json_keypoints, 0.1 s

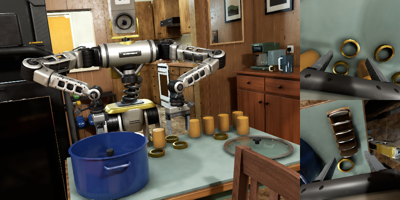R 275 -221 110, -9 0 -100, -100 -1 9, 78. L 344 142 97, -1 -1 -100, 20 -98 0, 91. Base. Camera 1526 -345 492, -94 28 -18, 30 95 -9
{"right": {"points": [285.6, -221.3, 229.9, 323.6, -220.7, 105.9, 225.9, -221.3, 114.8]}, "left": {"points": [345.2, 142.6, 216.7, 355.0, 87.7, 97.0, 333.2, 196.1, 96.5]}, "base": [0.0, 0.0, 0.000]}

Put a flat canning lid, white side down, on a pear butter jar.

{"right": {"points": [285.7, -221.4, 229.8, 323.7, -220.8, 105.9, 226.0, -221.4, 114.8]}, "left": {"points": [345.1, 143.9, 189.6, 359.6, 90.0, 69.8, 330.7, 196.7, 69.3]}}
